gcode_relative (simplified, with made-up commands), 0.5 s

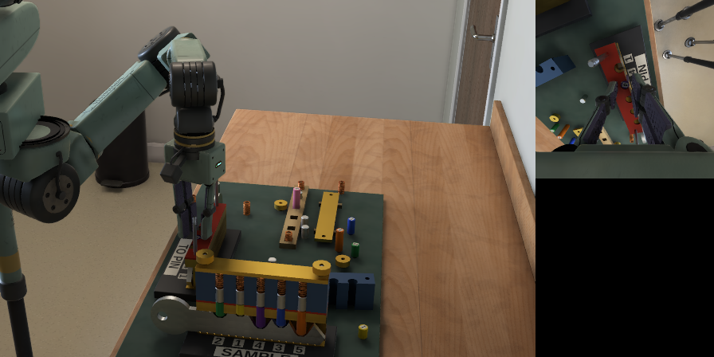R 513 -99 108, 0 0 -100, -90 44 0, 23. Base. Camera 616 -1220 744, 1 90 -44, 100 0 2

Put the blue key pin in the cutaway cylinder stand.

G91 G1 X62.2 Y31.4 Z17.3 A0.0 B0.1 C6.6 S22.6
